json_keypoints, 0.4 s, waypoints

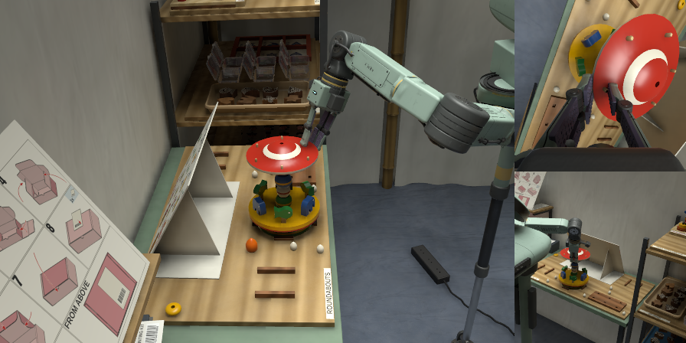R 690 -69 235, 40 13 -91, 87 27 42, 21. Base. Camera 935 1151 916, -7 -85 -53, -99 12 -6
{"arm": {"points": [641.5, -84.7, 344.1, 671.9, -74.2, 226.7, 707.6, -63.1, 244.2]}, "base": [0.0, 0.0, 0.000]}

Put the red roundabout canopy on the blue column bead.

{"arm": {"points": [640.8, -85.0, 341.1, 676.1, -72.9, 225.9, 703.7, -64.3, 239.7]}, "base": [-0.1, 0.1, 0.000]}
